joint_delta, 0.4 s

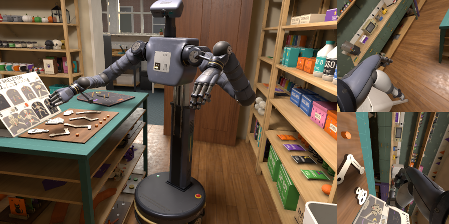R joints 35 42 -42 100 6 -42 -10, 676 -260 1002, 70 -45 -55, 62 76 17, 16, tips 17 25 106, 17 69 108, 6 44 74, -10 40 66, -21 39 60. L joints 1 57 37 122 66 -100 10, 409 460 1126, 0 0 -100, -100 0 0, 96, tips 15 12 123, 21 -106 124, 4 -106 125, -13 -107 122, -28 -104 102. Torso joints 766. Base. Camera 1185 927 1382, -74 -60 -32, -64 77 3

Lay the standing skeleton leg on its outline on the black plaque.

R416441679519722256615499t500500500i500500501m500500500r500500500l501500500 L501500500500500500500500 B500500500
